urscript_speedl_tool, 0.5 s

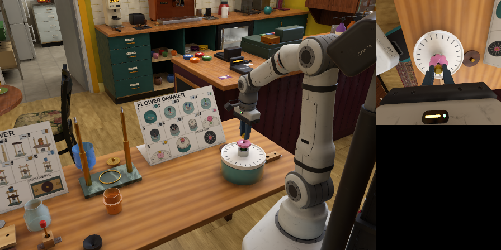R 226 625 1066, 0 100 0, -47 0 88, 20. Base. Camera 818, -1 48 88, 100 1 0

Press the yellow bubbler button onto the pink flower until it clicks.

speedl(in_tool([0.001, 0.001, 0.006, -0.01, -0.01, 0.00]), a=5)
rq_move(252)
set_base([0.000, 0.000, 0.000])
